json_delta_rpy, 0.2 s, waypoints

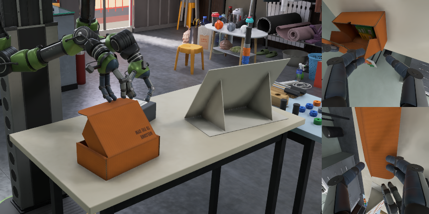R 516 46 1013, 43 6 -90, -90 -11 -43, 48, tips 0 -33 145, 12 32 147, -12 32 146. L 489 167 975, 62 -41 -66, 21 91 -37, 47, tips 0 33 145, 12 -32 146, -12 -32 146. Base. Camera 1690 -740 1555, -71 60 -38, 63 77 3

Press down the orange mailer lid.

{"right": {"position": {"x": 1.0, "y": -0.3, "z": -0.6}, "rotation": {"roll": 0.1, "pitch": 0.1, "yaw": 0.0}, "thumb": {"thumb_x": 0.0, "thumb_y": -0.2, "thumb_z": -0.1}, "index": {"index_x": 0.0, "index_y": 0.5, "index_z": 0.2}, "middle": {"middle_x": 0.0, "middle_y": -0.1, "middle_z": 0.1}}, "left": {"position": {"x": 64.7, "y": 2.5, "z": 16.4}, "rotation": {"roll": -5.1, "pitch": 14.1, "yaw": -12.0}, "thumb": {"thumb_x": 0.0, "thumb_y": 0.5, "thumb_z": -0.2}, "index": {"index_x": 0.0, "index_y": 0.7, "index_z": -0.1}, "middle": {"middle_x": 0.0, "middle_y": -0.9, "middle_z": 0.1}}, "base": {"forward": 0.1, "left": 0.0, "turn_left": 0.0}}
